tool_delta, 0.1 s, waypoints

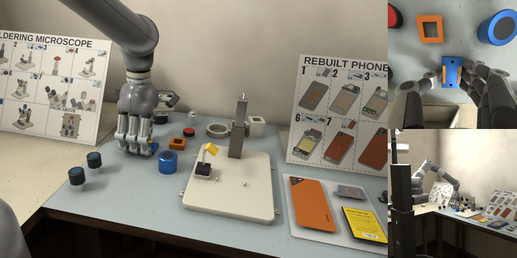R -125 384 624, 0 100 0, -21 0 -98, 42, tips 0 -35 175, 30 30 178, 0 30 178, -30 30 178. Base. Camera 407, 3 47 88, 100 -5 0

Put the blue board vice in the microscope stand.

R510498480501500500485t500522493i500489497m500486497r500488497 B500500500
